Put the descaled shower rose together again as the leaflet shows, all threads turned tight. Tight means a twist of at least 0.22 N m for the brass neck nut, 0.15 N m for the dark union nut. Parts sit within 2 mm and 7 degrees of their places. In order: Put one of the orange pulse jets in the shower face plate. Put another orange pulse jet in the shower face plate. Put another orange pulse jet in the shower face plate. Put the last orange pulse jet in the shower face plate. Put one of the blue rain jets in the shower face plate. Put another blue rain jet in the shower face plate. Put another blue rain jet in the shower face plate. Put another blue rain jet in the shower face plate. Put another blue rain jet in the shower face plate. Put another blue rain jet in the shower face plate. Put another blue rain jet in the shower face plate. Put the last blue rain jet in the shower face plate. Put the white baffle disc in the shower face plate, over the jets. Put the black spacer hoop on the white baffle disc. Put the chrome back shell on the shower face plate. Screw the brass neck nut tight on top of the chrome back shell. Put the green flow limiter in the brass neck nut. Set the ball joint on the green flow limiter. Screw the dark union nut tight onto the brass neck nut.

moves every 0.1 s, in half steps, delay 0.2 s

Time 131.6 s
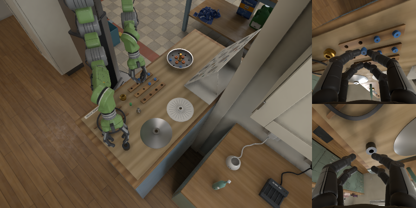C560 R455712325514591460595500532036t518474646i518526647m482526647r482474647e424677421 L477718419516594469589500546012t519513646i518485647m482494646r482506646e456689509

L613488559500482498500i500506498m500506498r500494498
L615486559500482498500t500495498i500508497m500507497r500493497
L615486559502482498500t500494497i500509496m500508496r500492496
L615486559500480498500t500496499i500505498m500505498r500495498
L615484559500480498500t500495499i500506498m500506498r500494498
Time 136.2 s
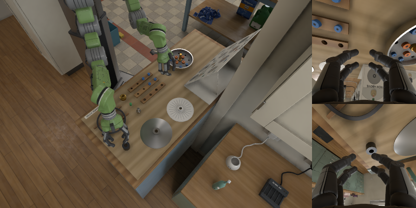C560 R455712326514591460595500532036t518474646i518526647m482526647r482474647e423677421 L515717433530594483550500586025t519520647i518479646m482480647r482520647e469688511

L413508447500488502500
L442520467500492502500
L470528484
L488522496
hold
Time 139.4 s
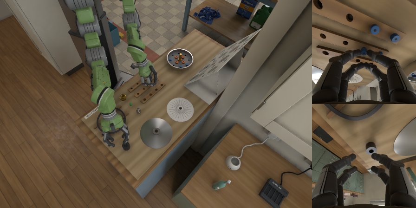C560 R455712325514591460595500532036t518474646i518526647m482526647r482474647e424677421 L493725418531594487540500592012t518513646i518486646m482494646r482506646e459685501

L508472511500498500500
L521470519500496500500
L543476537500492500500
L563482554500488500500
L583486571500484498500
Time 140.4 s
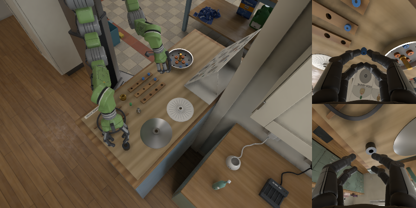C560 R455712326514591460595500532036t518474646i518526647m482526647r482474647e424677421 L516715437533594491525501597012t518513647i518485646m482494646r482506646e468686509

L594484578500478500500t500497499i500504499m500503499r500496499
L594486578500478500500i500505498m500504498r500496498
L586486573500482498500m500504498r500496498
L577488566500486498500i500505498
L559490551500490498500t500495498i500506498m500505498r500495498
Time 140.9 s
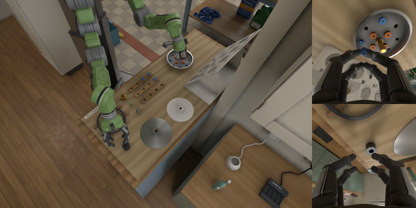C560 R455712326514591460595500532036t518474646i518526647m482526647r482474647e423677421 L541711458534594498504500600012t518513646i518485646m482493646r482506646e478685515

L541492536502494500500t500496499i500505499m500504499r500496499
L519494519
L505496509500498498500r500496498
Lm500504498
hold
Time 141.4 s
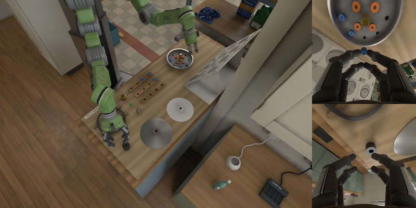C560 R455712326514591460595500532036t518474646i518526647m482526647r482474647e423677421 L556709469534594502496500600012t518513647i518485646m482493646r482506646e485684517

L498502502
L498522502
L497544504
L497558504
L497562504
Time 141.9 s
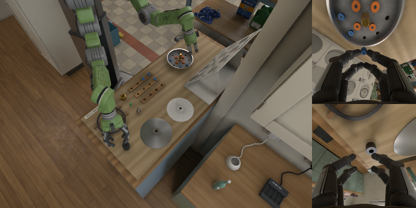C560 R455712326514591460595500532036t518474646i518526647m482526647r482474647e423677421 L556711469534594502495500600012t518513647i518485646m482494646r482506646e484685518

L499552504
L499536504
L500518502
L498506502
hold
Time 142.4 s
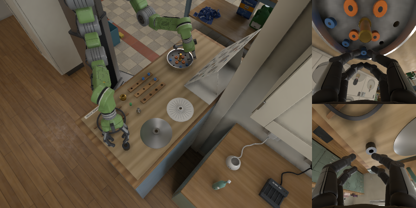C560 R455712326514591460595500532036t518474646i518526647m482526647r482474647e423677421 L556725470534594502495500600012t518513647i518485646m482494646r482506646e482689520

hold
Lt500497499i500504499m500503499r500497499
L499500504t500499500i500501500m500501500r500499500
Lt500501500i500499500m500499500r500501500
Lt500501500i500499500m500499500r500501500
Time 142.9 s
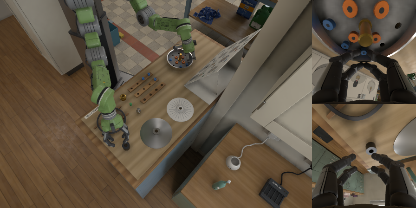C560 R455712326514591460595500532036t518474646i518526647m482526647r482474647e423677421 L555726470535594502495500600012t518513647i518485647m482494646r482506646e481690521

Lt500502500i500498500m500498500r500502500
Lt500503500i500497500m500497500r500503500
Lt500506500i500494500m500492500r500508500
L498496502i500493500m500489500r500511500
L498486502i500495500
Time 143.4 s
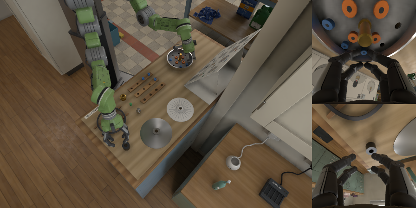C560 R455712326514591460595500532036t518474646i518526647m482526647r482474647e423677421 L556726470535594502495500600017t518516647i518483647m482491646r482509646e481690521

L498472502i500498500
L498456500500502500500i500501500r500503501
L493446495i500503500
L481448479500504500500
L465460463500508500500
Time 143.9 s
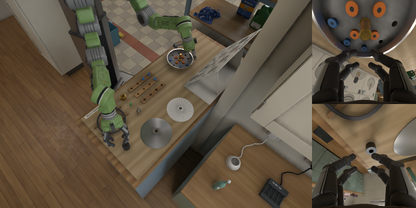C560 R455712326514591460595500532036t518474646i518526647m482526647r482474647e423677421 L555721469535594502496500600028t518521647i518477647m482481646r482519646e482688520

L448476442500510502500
L436488426500512502500
L427496419500516500500
L420500422500518500500
L411502431498518500500
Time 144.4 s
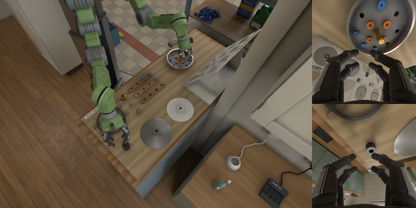C560 R455712326514591460595500532036t518474646i518526647m482526647r482474647e423677421 L545712457534594499503500600025t518521647i518480647m482480646r482520647e480685513

L402502437498518500500
L394500448498520502500
L389500456500520502500
L386500465500520500500
L385502471500518500500
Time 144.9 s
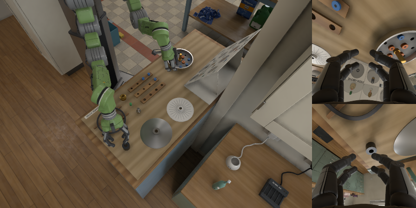C560 R455712326514591460595500532036t518474646i518526647m482526647r482474647e423677421 L521713438534594493520500598025t518521647i518480647m482480646r482520647e470685507

L390504478500516502500
L398508481500514502500
L415520486500512500500
L437532489498508500500
L462540495498506502500
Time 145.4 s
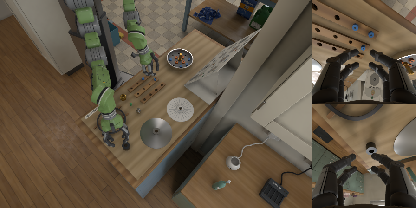C560 R455712326514591460595500532036t518474646i518526647m482526647r482474647e424677421 L492714430532594488535500594025t518521647i518480647m482480646r482520647e458686507

L482538497
L494524501
hold
hold
hold
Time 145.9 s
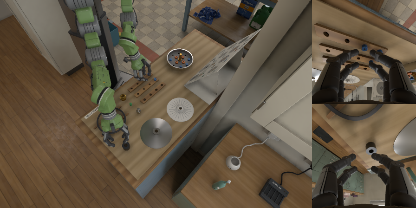C560 R455712326514591460595500532036t518474646i518526647m482526647r482474647e424677421 L482723428532594486539500592025t518521647i518480647m482480646r482520647e454690509

L501510504
L501518504
L501518504
L500510502
L500504502
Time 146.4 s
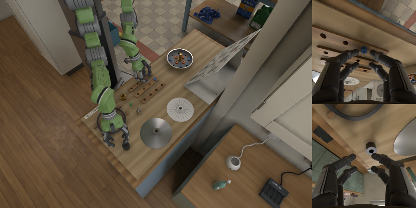C560 R455712326514591460595500532036t518474646i518526647m482526647r482474647e424677421 L483725428531594486539500592025t518521647i518480647m482480646r482520647e455690510

hold
hold
Lt500494500i500505500m500504501r500494500
L499500504
Lt500494500i500505500m500505500r500494500
Lt500494500i500505500m500506500r500494500
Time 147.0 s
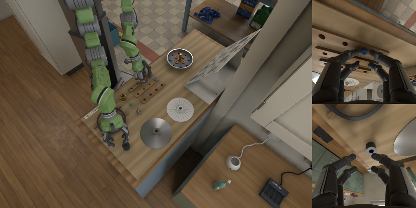C560 R455712326514591460595500532036t518474646i518526647m482526647r482474647e424677421 L483726428531594486539500592021t518518647i518482647m482482647r482518647e455691510

Lt500494500i500505500m500506500r500494500
L498502502t500499500i500501500m500505500r500494500
Lm500506499r500494499
Lm500506500r500494500
Lm500505500r500496500
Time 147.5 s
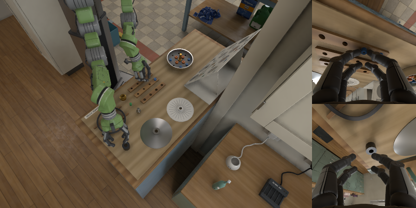C560 R455712326514591460595500532036t518474646i518526647m482526647r482474647e424677421 L483726428531594486539500592013t518514648i518485647m482489647r482509647e455691510

Lt501495498i500505498m500502498r500497498
L499500504t501492497i500510497m500507496r500492496
L499498504t500489495i500515494m500512493r500488493
L499494504r500488494
L500490502t500493497i500511496m500507497r500493496
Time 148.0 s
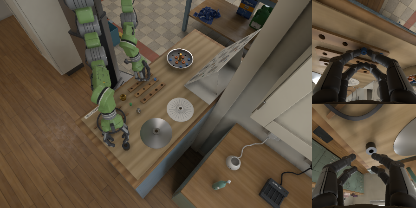C560 R455712326514591460595500532036t518474646i518526647m482526647r482474647e424677421 L483726428531594486539500592012t518513647i518486647m482493646r482506646e455691510

L498486502t500496499i500507498m500504499r500496499
L498482502r500496498
L499480504
L501476504
L505468509500496500500
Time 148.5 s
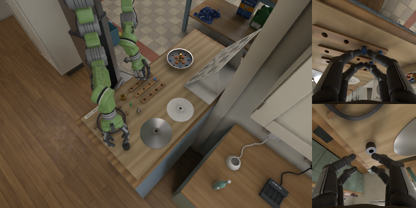C560 R455712326514591460595500532036t518474646i518526647m482526647r482474647e424677421 L483723428531594486539500592012t518513647i518486647m482493646r482506646e455690509

L512460518500492500500
L530466541502484500500
L549478564502474500500t500494498i500508497m500505498r500495498
L563486582500464500500t500493497i500510496m500506497r500493497
L572488591500456498500t500492497i501511495m500508496r500492496
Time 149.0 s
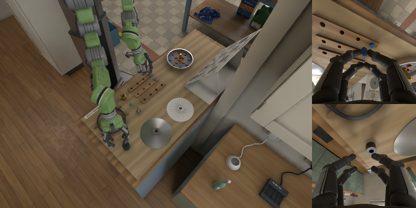C560 R455712325514591460595500532036t518474646i518526647m482526647r482474647e424677421 L487715434532594489531500595012t518513647i518486647m482493646r482506646e456688509

L578488592500450498500i501512495m500509496r500491496
L580488588502446500500t500491496i501513494m500510495r500489495
L587488583502442500500t500490496i501514494m500511495r500488494
L592488580502442500500
L597488573502442498500
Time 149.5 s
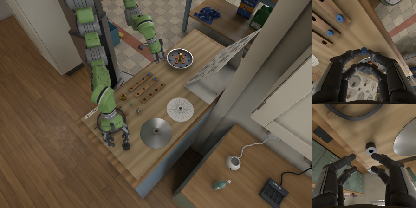C560 R455712326514591460595500532036t518474646i518526647m482526647r482474647e424677421 L507712456534594503489501599011t518513647i518486646m482494646r482505646e461689518

L601488567500442498500t500491497i501512496m500509496r500491496
L604486562500446498500t500492497i501511496m500508497r500492497
L603486557500452498500i501512496m500509496r500491496
L594488550500460498500t500491496i501514494m500510495r500489495
L579490542500470500500t500490496i501515494m500511495r500488494
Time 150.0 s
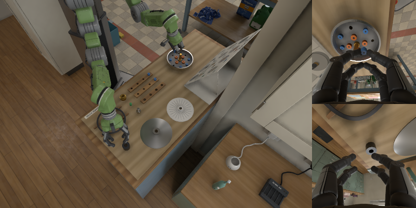C560 R455712326514591460595500532036t518474646i518526647m482526647r482474647e423677421 L534709474528594520442500581011t518513647i518486647m482494646r482505646e473682519

L555498528500480500500i501515494
L532508519500490498500i501515494
L513508510i501515494
Lt500493497i501511496m500507497r500493497
Lt500496498i501507497m500504498r500496498
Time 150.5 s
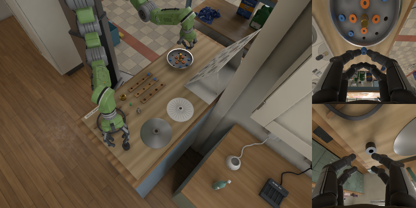C560 R455712326514591460595500532036t518474646i518526647m482526647r482474647e423677421 L550709482523594526426499568010t518512647i518486647m482494646r482505646e484679517

Li501507497
L499502504i501507497
L499520504i501507497
L497542504i501507498
L497556504i501507498e493526507
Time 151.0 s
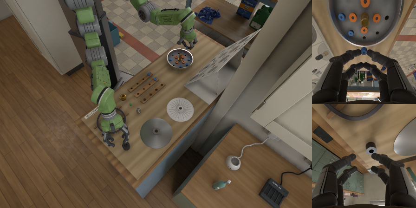C560 R455712326514591460595500532036t518474646i518526647m482526647r482474647e423677421 L550710482523594525427500568011t518513647i518486646m482493646r482506646e484680517

L497560504i501507498
L499550504t500494498i501508497r500495498
L497536504t500495498i502507497
L498518502i502508497
Li502507497
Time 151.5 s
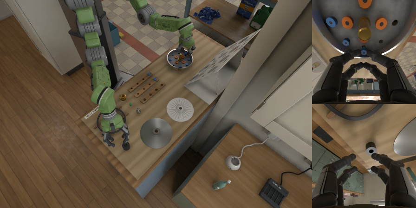C560 R455712326514591460595500532036t518474646i518526647m482526647r482474647e423677421 L550724483523594526426500568011t518513647i518486647m482493646r482506646e483686519

Li502507497
Li502507497
Lt500496499i501506499m500503499r500497499
L499500504t500499500i500502500m500501500r500499500
Lt500501500i500499500m500499500r500501500
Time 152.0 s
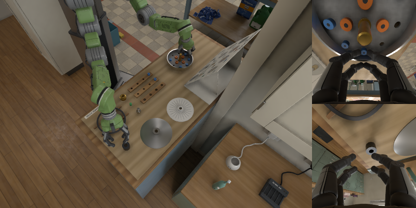C560 R455712326514591460595500532036t518474646i518526647m482526647r482474647e423677421 L550725483523594525427500568011t518513647i518486646m482493646r482506646e482687520

Lt500501500m500499500r500501500
Lt500502500i500498500m500498500r500502500
Lt500502500i500498500m500497500r500503500
Lt500505500i500494500m500492500r500507500
Lt500505499m500490500r500512500
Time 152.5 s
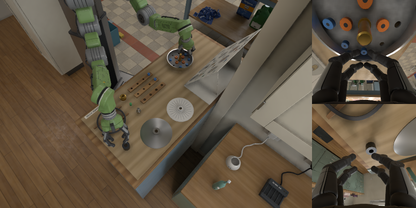C560 R455712326514591460595500532036t518474646i518526647m482526647r482474647e423677421 L550726483523594525427500568016t518515647i518484647m482491646r482508646e482687520

Li500497500
L498488502m500495501
L498472502i500501500
L498452500500502500500m500498500
L493440495500508500500m500499500
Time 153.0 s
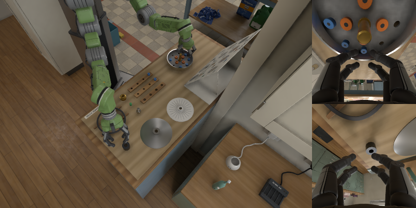C560 R455712326514591460595500532036t518474646i518526647m482526647r482474647e423677421 L550724483523594525427500568026t518521646i518479647m482481646r482519646e482687520

L479442481500516500500
L463452464500524500500
L445466444500534500500
L432482428500544500500
L423492416500554500500
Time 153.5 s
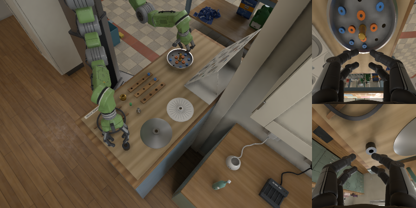C560 R455712326514591460595500532036t518474646i518526647m482526647r482474647e423677421 L544711477527594522437500578025t518521646i518480647m482480647r482520646e481682517

L418498409500560502500
L414500407500562502500
L414498407500564500500
L414500411498562500500
L419502416498556502500
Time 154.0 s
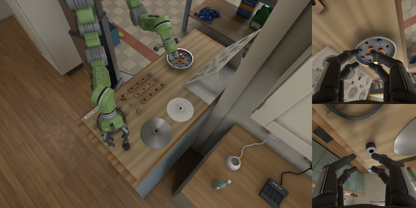C560 R455712325514591460595500532036t518474646i518526647m482526647r482474647e423677421 L523710452534594506484499599025t518521646i518480647m482480647r482520646e471683512

L428510427498548502500
L438518439498540500500
L452532453498532500500
L465544465498524502500
L481550481500516502500
